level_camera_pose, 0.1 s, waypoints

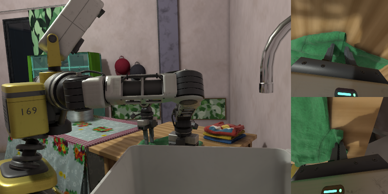R 138 386 915, 0 100 6, 87 3 -48, 3. L 2 378 1192, 4 100 -4, 64 0 77, 32. Base. Camera 400, -1 12 99, 100 5 0
R534597479500600506587503452003 L501595548504600496564500577032 B500500500

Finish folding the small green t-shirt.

R535597478500600505588503452000 L501595548504600497564500577032
